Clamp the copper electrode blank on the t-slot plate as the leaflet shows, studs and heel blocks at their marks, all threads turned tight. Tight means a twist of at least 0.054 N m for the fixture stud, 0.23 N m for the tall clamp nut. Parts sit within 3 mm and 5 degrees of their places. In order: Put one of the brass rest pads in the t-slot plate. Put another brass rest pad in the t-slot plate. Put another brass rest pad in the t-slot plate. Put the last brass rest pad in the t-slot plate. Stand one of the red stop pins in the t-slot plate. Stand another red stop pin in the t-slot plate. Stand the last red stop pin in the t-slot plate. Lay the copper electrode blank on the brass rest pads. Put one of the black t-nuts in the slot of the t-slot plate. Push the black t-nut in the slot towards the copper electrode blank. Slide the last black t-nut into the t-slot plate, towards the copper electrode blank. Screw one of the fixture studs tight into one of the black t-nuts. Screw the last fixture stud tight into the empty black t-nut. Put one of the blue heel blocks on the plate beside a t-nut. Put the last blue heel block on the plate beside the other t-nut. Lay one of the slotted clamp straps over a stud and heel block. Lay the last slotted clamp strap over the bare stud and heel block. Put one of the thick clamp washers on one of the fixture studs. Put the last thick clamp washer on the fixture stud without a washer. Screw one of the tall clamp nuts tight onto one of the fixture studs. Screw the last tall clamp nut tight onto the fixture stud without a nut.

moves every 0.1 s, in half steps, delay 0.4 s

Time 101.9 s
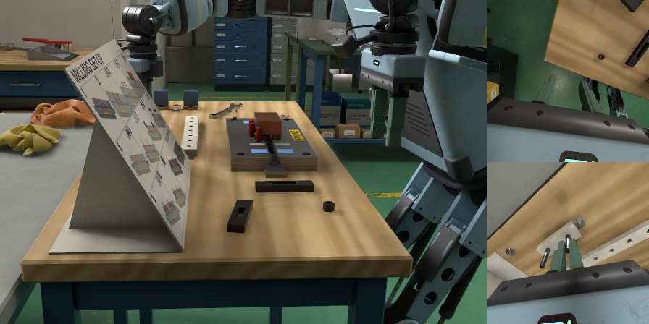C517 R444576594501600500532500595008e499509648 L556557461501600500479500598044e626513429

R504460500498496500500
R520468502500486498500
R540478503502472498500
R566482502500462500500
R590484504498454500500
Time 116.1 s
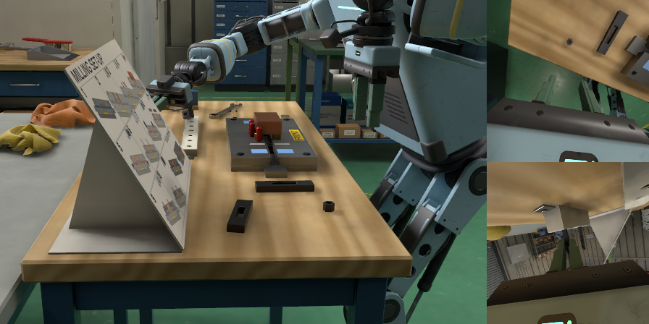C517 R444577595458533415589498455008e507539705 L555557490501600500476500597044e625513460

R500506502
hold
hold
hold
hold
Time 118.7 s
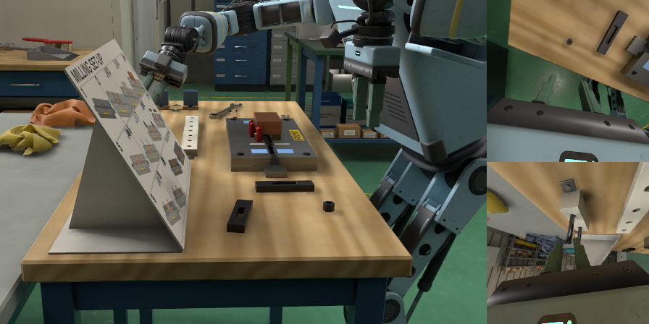C517 R444570595467564431594533486022e501525700 L555557490501600500476500597044e625513460

R500496502540466506500e482464452
R500496502538464502500
R500494500536464500500
R500494500534464500500
R500494500532464500500
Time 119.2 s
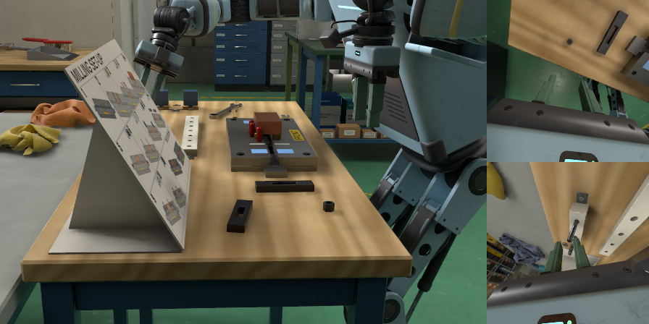C517 R444568595476583449588540524022e496516690 L555557490501600500476500597044e625513460

R500494500530464498500
R500496498528466496500
R500496498526470494500
R498494498522472494500
R498494498520474494500
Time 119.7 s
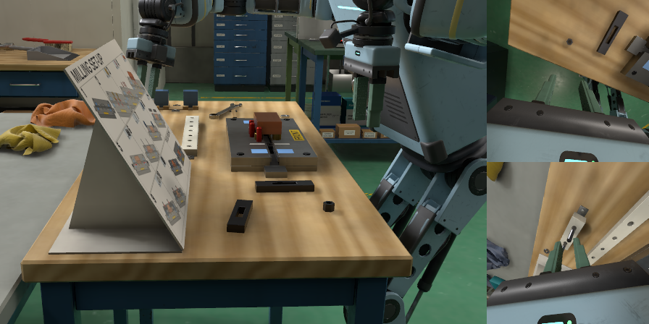C517 R444567595488596473572527564022e492510676 L555557490501600500476500597044e625513460

R500498498516478494500
R500500500512482494500
R500508500508490496500
R498514500
R500512500
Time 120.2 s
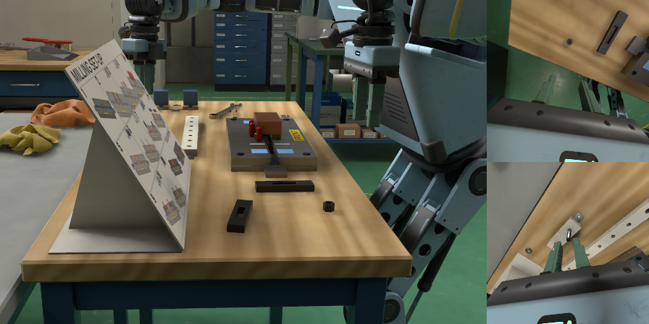C517 R444566595498600495549505587022e491507661 L555557490501600500476500597044e625513460

hold
hold
hold
R500494500500474502500
R500490500500454502500
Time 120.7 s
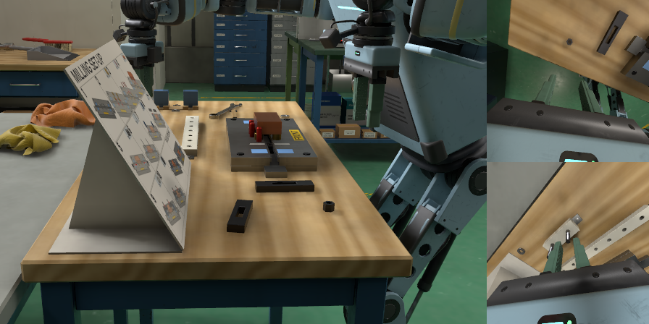C517 R444568595501600500543500590022e492508656 L555557490501600500476500597044e625513460

R502496500500462500500
R502506500500482500500
R500508500500494500500
hold
hold
hold
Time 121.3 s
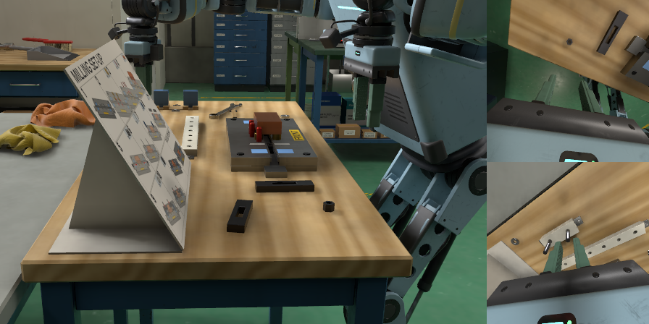C517 R444566595500600499524501597022e492508656 L555557490501600500476500597044e625513460

R500508498
R500518498
R500530500
R500536500
R500532500
R500522500
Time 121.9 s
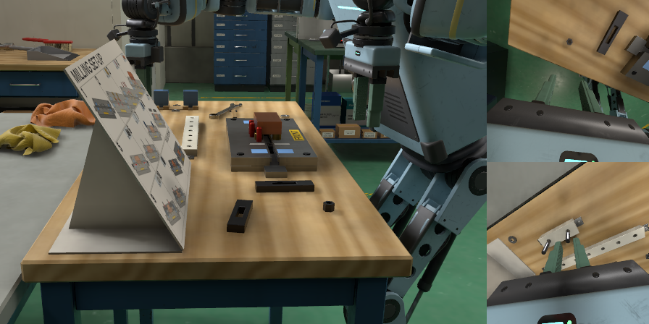C517 R444568595500600499519501598022e491509656 L555557490501600500476500597044e625513460

hold
R500504500500500500478
R500500500
hold
hold
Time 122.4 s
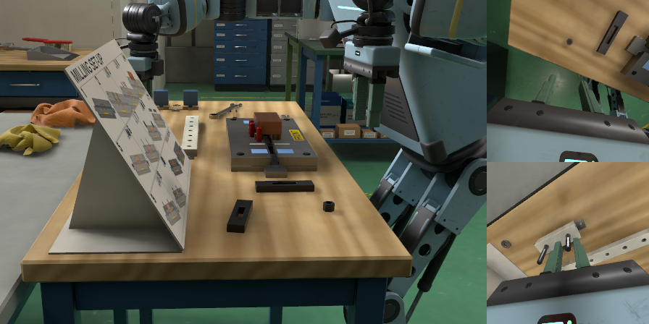C517 R444576595500600499519501598022e491513656 L555557490501600500476500597044e625513460

R500498500
R500490500
R500478500
R500470500
R500464500
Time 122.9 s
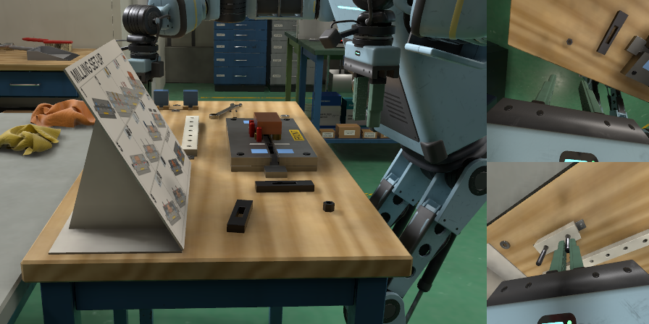C517 R444576595500600499519500598008e491513656 L555557490501600500476500597044e625513460

R500460500500498500500
R504460500500496500500
R520470500500484500500
R540476502500470500500e500476530
R566482504500458498500
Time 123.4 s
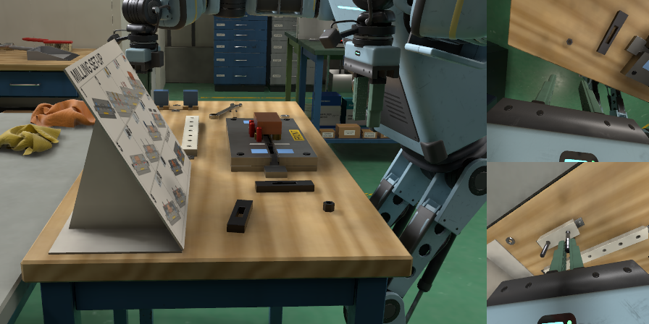C517 R444569595500600499519501598008e491510656 L555557490501600500476500597044e625513460

R590486504500450498500
R610490507500442498500
R620492507500438498500
R624494507502434498500
R628496507502432500500e504492526
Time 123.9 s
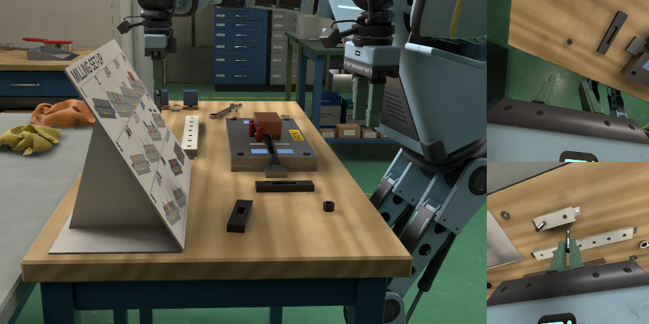C517 R455562595500600499493501600008e492504663 L555557490501600500476500597044e625513460

R628502505500434498500e504490520
R626506507500436498500
R614508507500440498500
R600512504500444498500
R576514502500454498500
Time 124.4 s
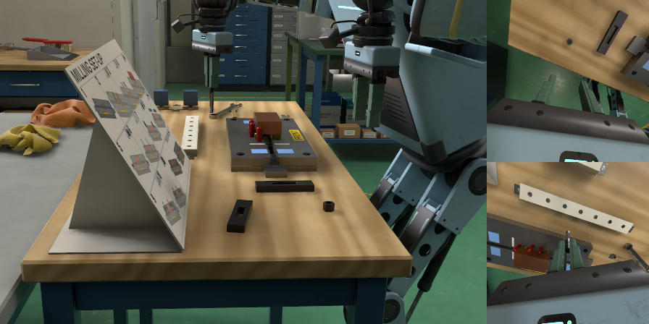C517 R488560598499600500438500578008e493502675 L555557490501600500476500597044e625513460

R552518500500464498500
R526520500500478500500
R508518500500490500500
R502512500
hold
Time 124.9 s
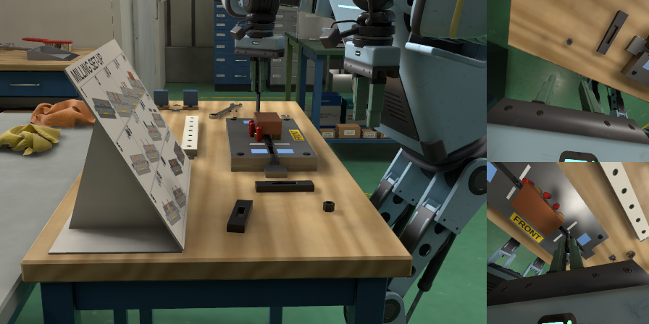C517 R514563600500600500408500538008e492502674 L555557490501600500476500597044e625513460

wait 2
R500500502
R500504504
R500506502502500500500
R500508502
R500510500e500496496
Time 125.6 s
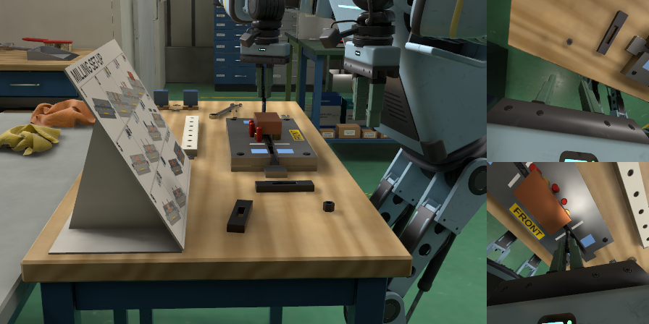C517 R517566600501600499405501531008e492505673 L555557490501600500476500597044e625513460

R500510500e500498496
R500508500
R500508500
R500506500
hold
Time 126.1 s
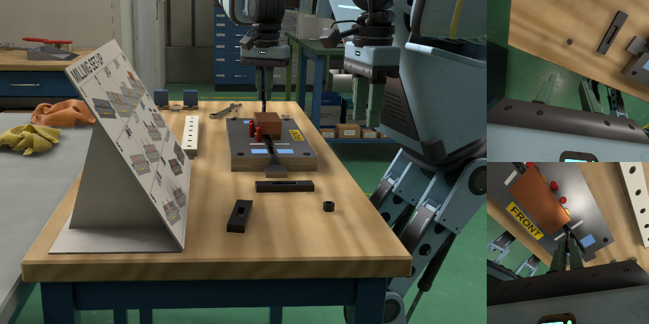C517 R517568600501600500405500531008e492505673 L555557490501600500476500597044e625513460

hold
hold
R500500500502544502500
R500500500502588502500
R500500500500608500500e500498502
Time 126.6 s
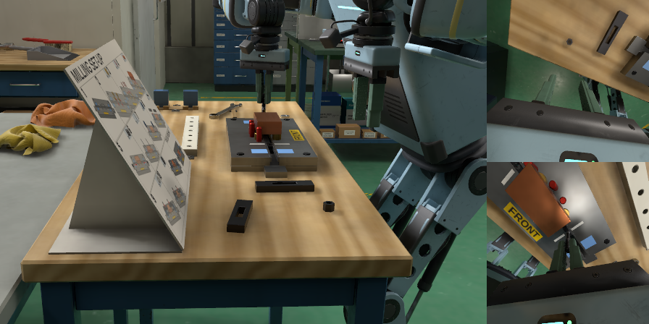C517 R517570600501600500405500531008e492506673 L555557490501600500476500597044e625513460

R500498500498614500500
R500498500500618502500
R502498500500618502500e500494500
R500498500500618500500
R500498500500618500500
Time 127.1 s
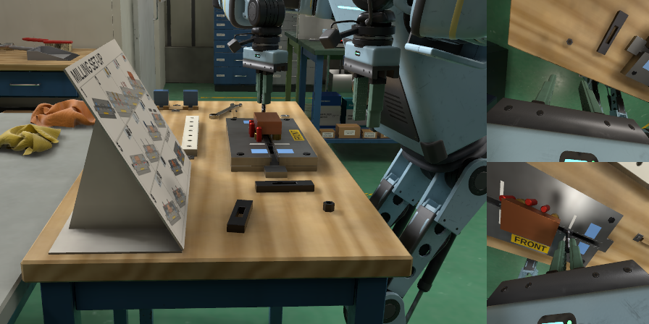C517 R517570600500600501443500582008e492506673 L555557490501600500476500597044e625513460

R500498500500618502500e500494500
R502498500500618502500
R500498500500616500500e502490498
R500498500500618500500
R500498500500618500500
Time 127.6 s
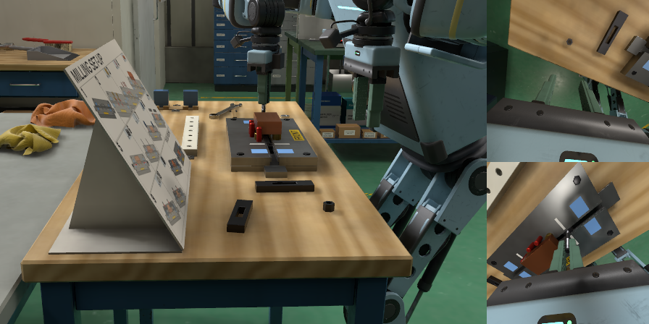C517 R517570600500600501548499587008e492505673 L555557490501600500476500597044e625513460

R502498500502618502500
R502498500502618502500e500492496
R500498500500618500500
R500498500500618500500
R502498500500618500500e500496500
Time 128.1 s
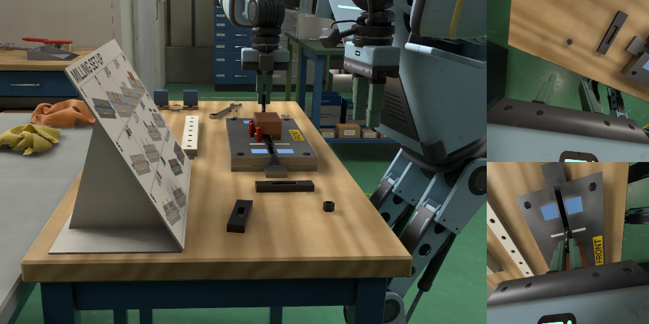C517 R517570600500600500600500495008e492504673 L555557490501600500476500597044e625513460

R502498500500618502500
R502498500500618500500e502490496
R500498500500618500500
R500498500500616500500
R500498500500612500500
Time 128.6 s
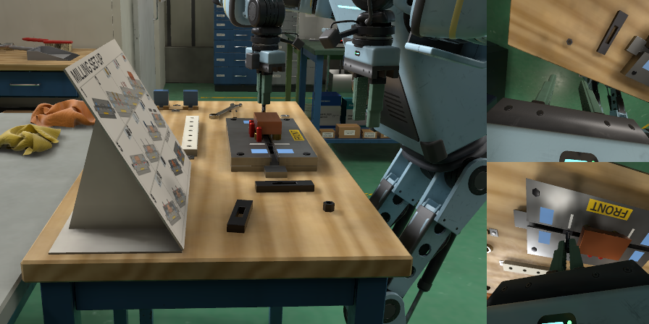C517 R517570600500600500540500408008e492503672 L555557490501600500476500597044e625513460

R500498500500600500500e502492496
R500498500500562500500
hold
hold
R500498500500500500500
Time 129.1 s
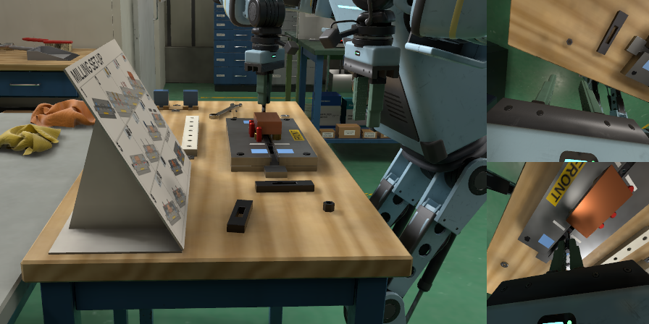C517 R517570600500600500438500421008e492502672 L555557490501600500476500597044e625513460

hold
R500498500500500500510
R500498500500500500509
hold
hold
R500502500500496500500
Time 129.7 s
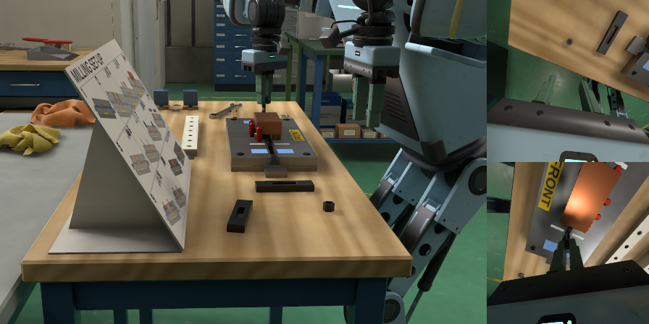C517 R517570600500600500425500434009e492501672 L555557490501600500476500597044e625513460

R500500500500472500500
R502500500502442500500
R500500500500412500500
R500500500500394498500
R500500500500388498500e500500500
R500500500500384500500
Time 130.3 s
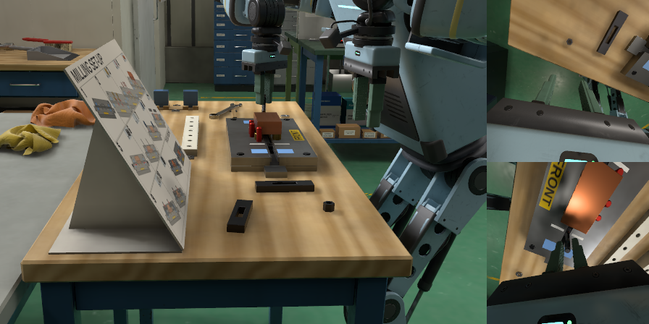C517 R517570600500600500431500427017e492501672 L555557490501600500476500597044e625513460

R500500500500384500500
R500500500500386498500
R500500500500386498500e500500500
R500500500500384498500
R500500500500384500500
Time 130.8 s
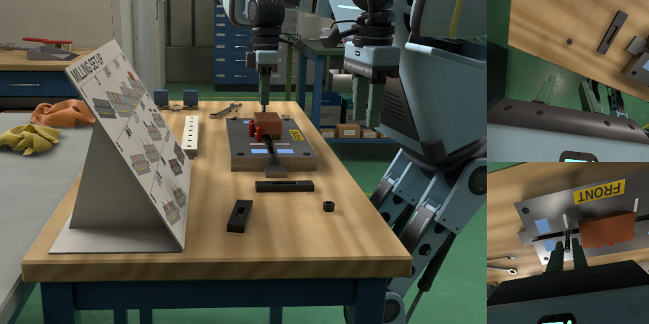C517 R517570600500600501521501402017e492502672 L555557490501600500476500597044e625513460

R500500500500386500500e500500500
R500500500500386498500
R500500500500384498500
R500502500500384498500
R500500500500386498500e500500500
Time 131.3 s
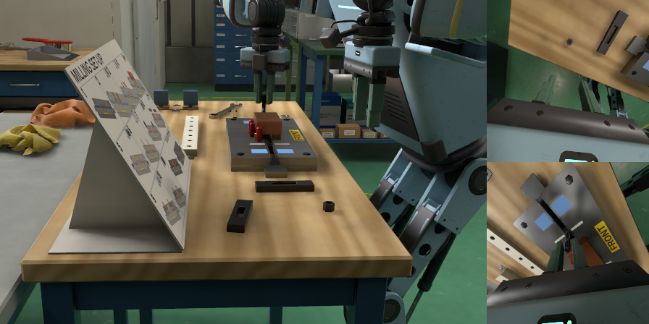C517 R517570600500600501596500473017e492504672 L555557490501600500476500597044e625513460

R500500500500386498500
R500500500500384500500
R500500500500384500500e500498498
R500498500500386498500
R500500500500386498500
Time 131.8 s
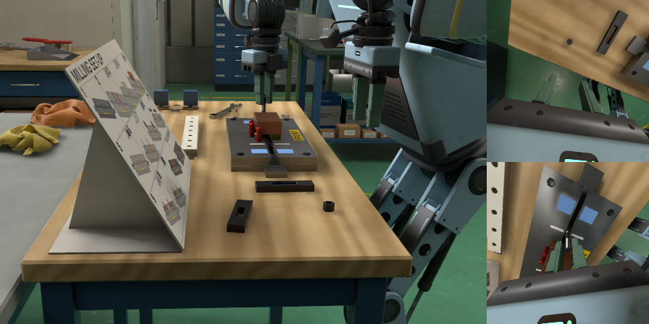C517 R517570600500600501569499573017e492505672 L555557490501600500476500597044e625513460

R500500500500384498500
R500500500500384498500e500500500
R500500500500388498500
R500500500500404500500
R500500500500426500500
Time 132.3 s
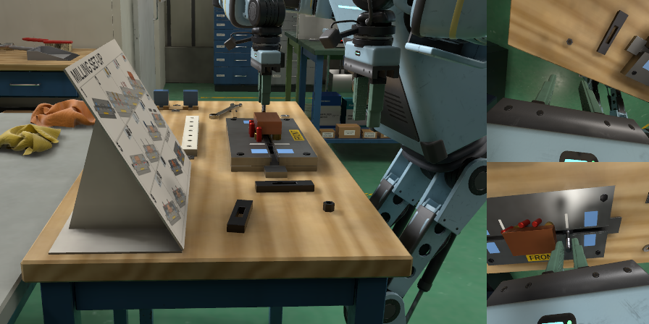C517 R517570600500600501468499595017e492505673 L555557490501600500476500597044e625513460

R500500500500458500500
hold
hold
R500500500500500500490
hold
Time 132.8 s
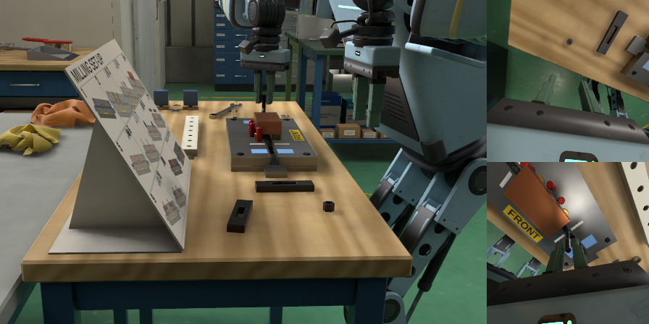C517 R517570600500600501404500530017e492506673 L555557490501600500476500597044e625513460

hold
R500500500500500500497
R500500500500506500500
R500500500500530500500e500494500
R500500500500558500500
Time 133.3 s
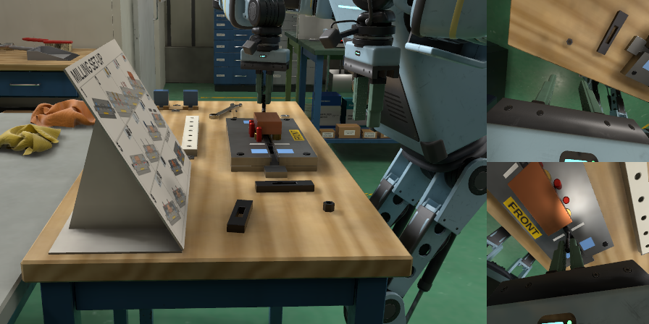C517 R517570600500600501403500523009e492506673 L555557490501600500476500597044e625513460

R500500500500586500500
R500502500500600502500e500496500
R500502500500582502500
R500500500500554500500
R500500500500540500500
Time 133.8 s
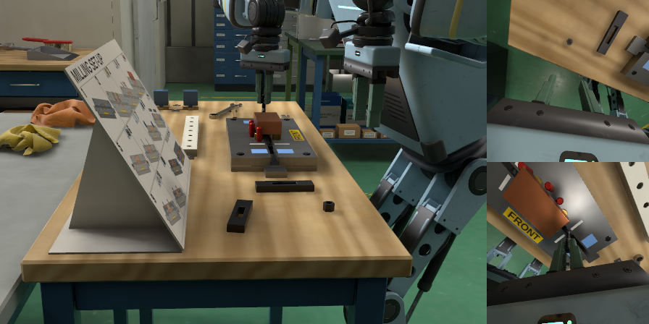C517 R517570600500600501411500545008e492506673 L555557490501600500476500597044e625513460

R500502500500538500500
R500502500500538500500
R500500500500544500500
R500502500500570500500e500496500
R500502500500598502500
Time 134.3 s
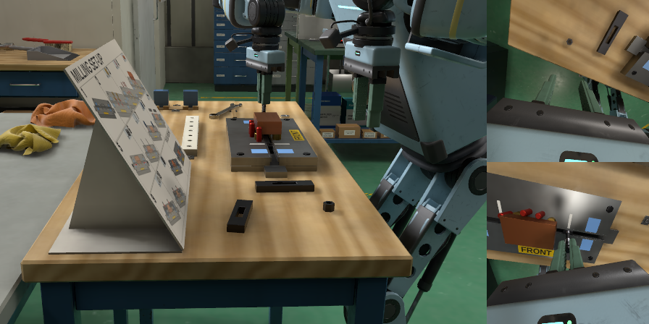C517 R517570600500600501454499589008e492505673 L555557490501600500476500597044e625513460

R502502500500612502500
R500502500500616502500e500494498
R500502500500616500500
R500502500500616500500
R500502500500614500500e500498502
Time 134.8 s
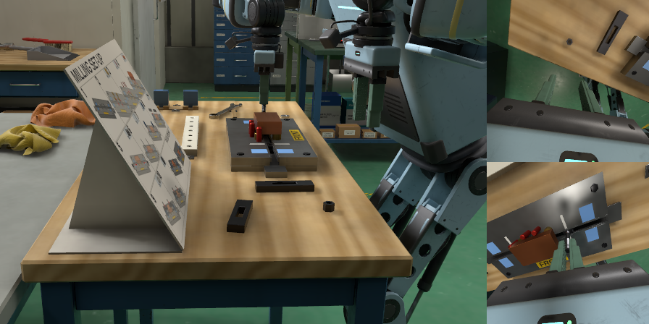C517 R517570600500600501505499600008e492505673 L555557490501600500476500597044e625513460

R500502500500614500500
R500502500500616502500
R502502500502612502500e500492496
R500502500500584500500
R500502502500554500500
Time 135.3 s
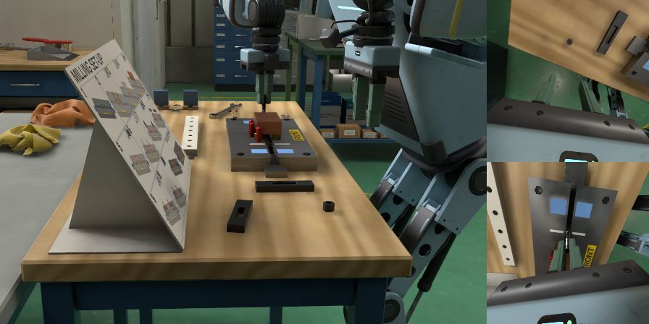C517 R517570600500600500595500532008e492504673 L555557490501600500476500597044e625513460

R500500500500540500500
R500500500502538500500
R500500500502538500500
R502502500500542500500
R502502500500570500500
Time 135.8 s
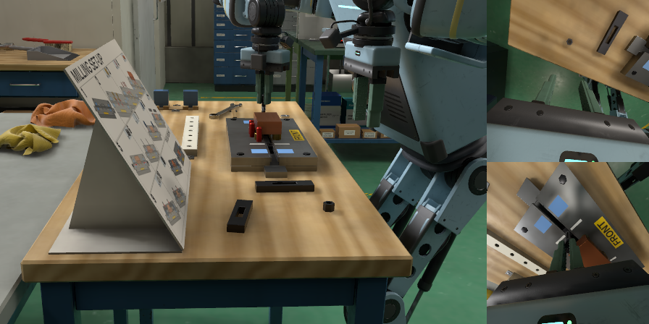C517 R517570600500600500586500449008e492503673 L555557490501600500476500597044e625513460

R500502500500598500500e500494500
R500502500500612500500
R500500500500614500500
R500500500500616500500e502496496
R502500500500612500500
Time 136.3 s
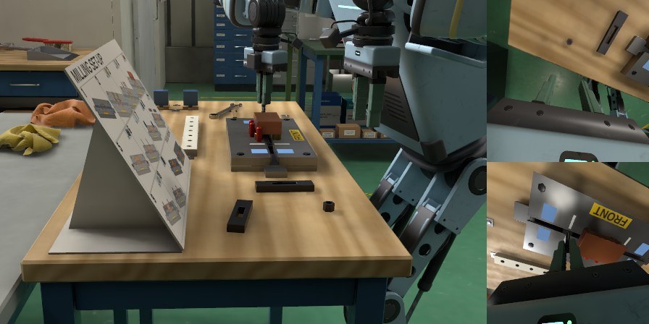C517 R517570600500600501554501416008e492504672 L555557490501600500476500597044e625513460

R502500500500596500500
R500502500500574500500
R500500500500542500500
hold
R500500500500502500500
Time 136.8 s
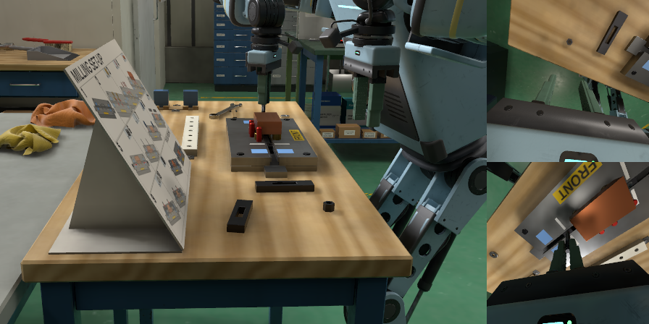C517 R517570600500600501462501407008e492502672 L555557490501600500476500597044e625513460

hold
hold
R500500500500500500509
hold
hold
hold
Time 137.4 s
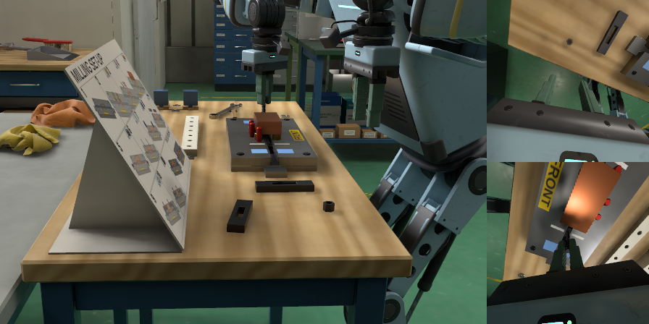C517 R517571600500600501425500434008e492503672 L555557490501600500476500597044e625513460

R500500500500492500500
R500500500500456500500e500496498
R500500500500416498500
R500500500500392498500
R500500500500386500500e500500500
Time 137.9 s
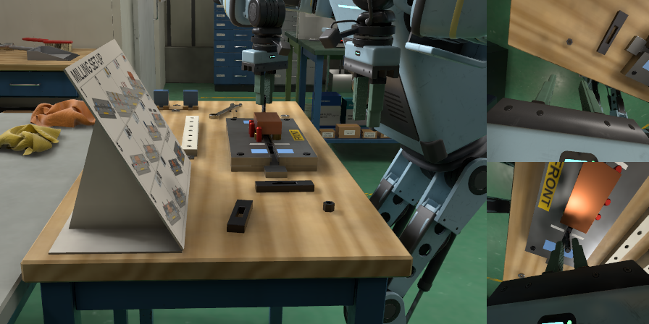C517 R517571600500600501425500434017e492503672 L555557490501600500476500597044e625513460

R500502500500382500500
R500500500500380500500
R500500500500382498500e500502500
R500500500500382498500
R500500500500382500500
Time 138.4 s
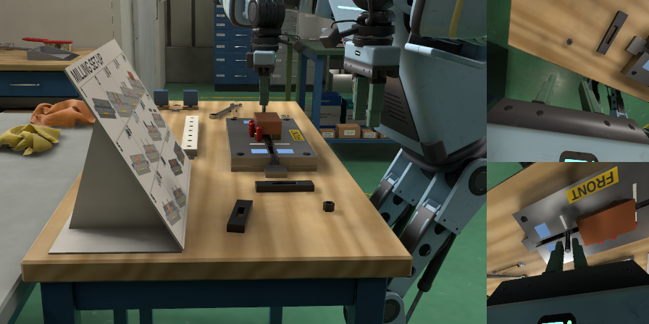C517 R517571600500600501502501400017e492503672 L555557490501600500476500597044e625513460

R500500500500382500500e500502500
R500500500500382498500
R500500500500382498500
R500502500500382498500e500502500
R500500500500382498500
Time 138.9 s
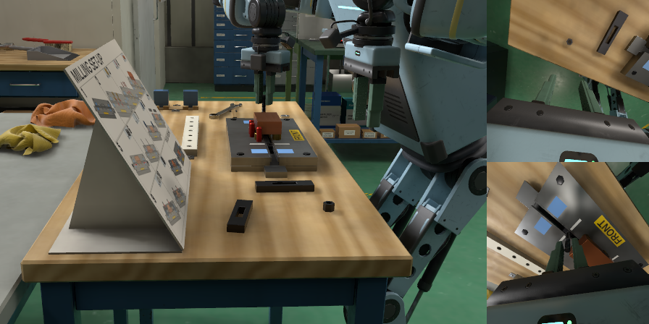C517 R517571600500600501591500458017e492504672 L555557490501600500476500597044e625513460

R500500500500382498500
R500500500500384498500e500500498
R500500500500384500500
R500500500500382500500
R500500500500382498500
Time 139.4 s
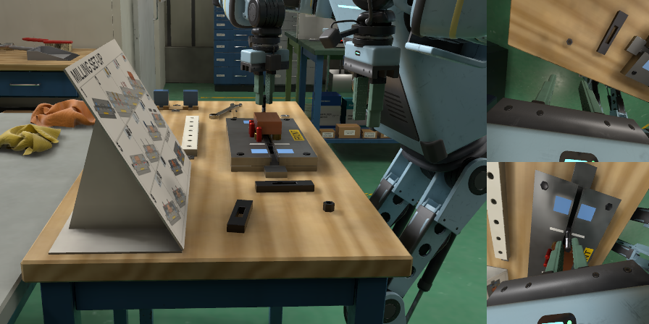C517 R517571600500600501577499563017e492504672 L555557490501600500476500597044e625513460

R500500500500382498500e500498502
R500500500500382498500
R500500500500382498500
R500500500500388498500
R500500500500400500500e500498498
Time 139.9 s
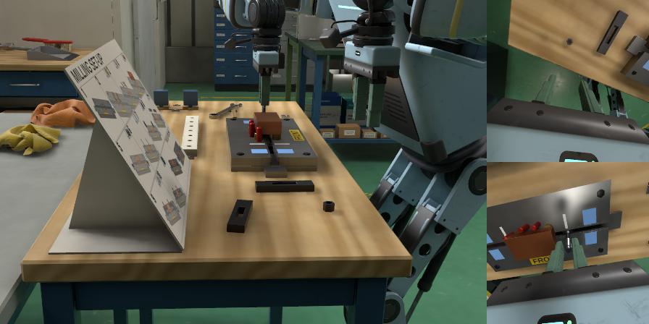C517 R517571600500600501478499598017e492506672 L555557490501600500476500597044e625513460

R500500500500438500500
hold
R500500500500496500500
hold
hold
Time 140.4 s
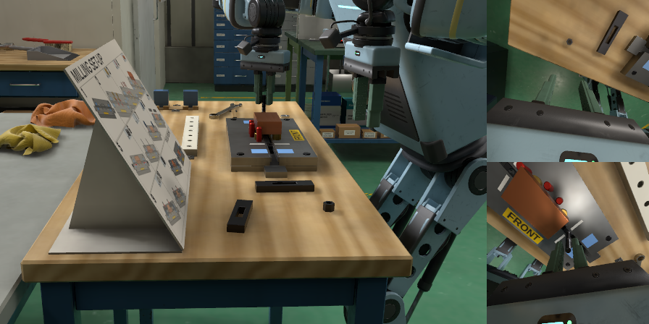C517 R517571600500600501406500534017e492506672 L555557490501600500476500597044e625513460

R500500500500502500489
hold
hold
hold
R500500500500504500500
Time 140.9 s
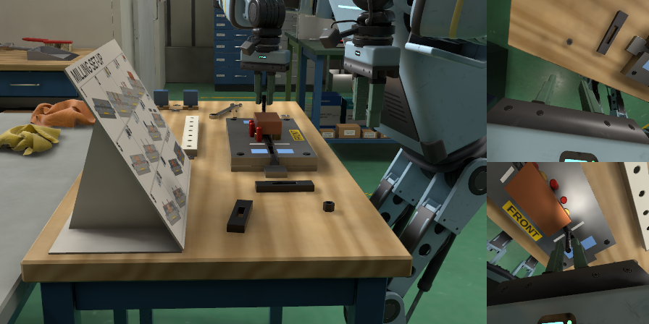C517 R517571600500600501405500530017e492506672 L555557490501600500476500597044e625513460

R500500500500528500497
R500500500500558500500
R500500500500586502500
R500500500500604502500e500494500
R500500500500612500500
